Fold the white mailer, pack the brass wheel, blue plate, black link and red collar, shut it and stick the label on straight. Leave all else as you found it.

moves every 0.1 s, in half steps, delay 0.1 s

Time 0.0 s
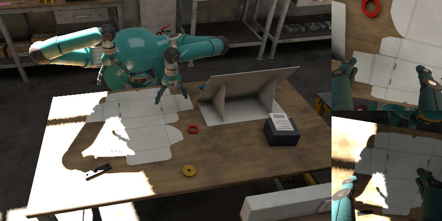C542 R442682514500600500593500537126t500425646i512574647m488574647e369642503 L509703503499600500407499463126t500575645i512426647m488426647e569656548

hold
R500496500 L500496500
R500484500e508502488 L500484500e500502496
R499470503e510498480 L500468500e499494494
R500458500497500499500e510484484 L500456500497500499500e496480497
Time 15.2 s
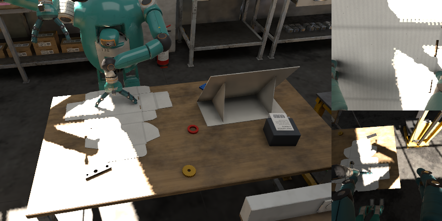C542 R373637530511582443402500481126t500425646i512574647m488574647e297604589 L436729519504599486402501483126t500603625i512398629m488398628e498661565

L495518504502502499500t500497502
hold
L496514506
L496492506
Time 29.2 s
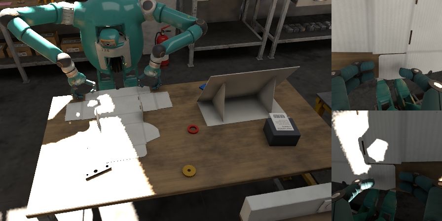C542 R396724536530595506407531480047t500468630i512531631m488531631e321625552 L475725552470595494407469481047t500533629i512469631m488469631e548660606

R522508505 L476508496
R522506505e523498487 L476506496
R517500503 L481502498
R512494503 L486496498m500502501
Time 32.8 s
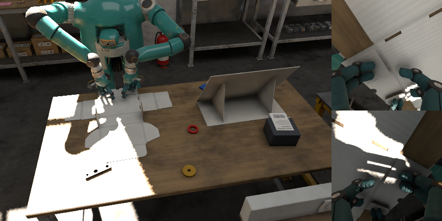C542 R424724536519598504431510572046t500467630i512531630m488531631e357619543 L450725540481598496466490406047t500533629i512469630m488469631e526667580

R467416500488450492500i500500499 L530416512486550502500i500501500
R447432481488446492500i500499499m500501499 L555432505486554502500i500501499m500499500
R429456456489446492500 L582454491486554502500
R416480438489452492500e409522523 L601478480488548503500i500501499
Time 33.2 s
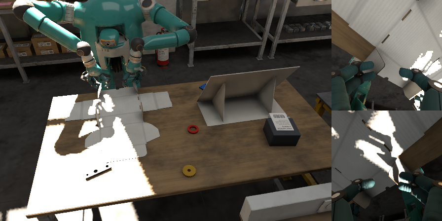C542 R417708534523597503412520543046t500467630i512532631m488530631e341613548 L457709542477597493436480425047t500533629i512468631m488470631e534658585

R410494429490456493500e422524523 L609492473490544502500
R409500428490456493500 L611500473490544502500
R411500427490456493500 L610498471488544503500
R410510429491458495500 L609508473488542503500
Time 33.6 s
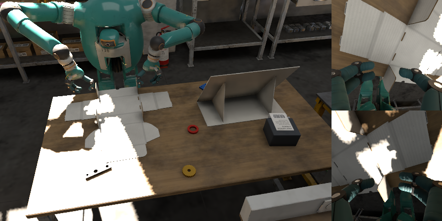C542 R398705520528596504404527509047t500468630i512532631m488531630e323618553 L480706536473596493416473453047t500533629i512469631m488469631e545654597

R417520435491462495500 L602520477489538501500
R437544454494474496500 L575544485493526499500
R457566474496486497500 L548564493496514500500
R474568488 L527568501
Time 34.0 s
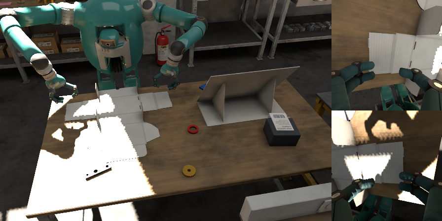C542 R381710507530595507406531483047t500468630i512532631m488531630e316627555 L500710531470595494407469478047t500533629i512469631m488469631e548655604

R485554496498498501500e504518494 L516556501
R493530499 L507532501
hold
R500502500
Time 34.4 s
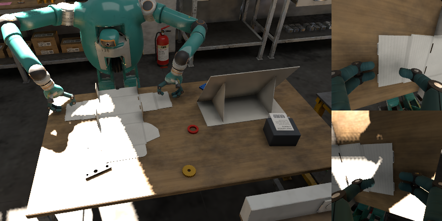C542 R377721506530595507407531480047t500468630i512532631m488531630e316632553 L505722531470595493407469480047t500533629i512469631m488469631e548660605

hold
hold
hold
R506516499 L497516499
R514528498 L493528499
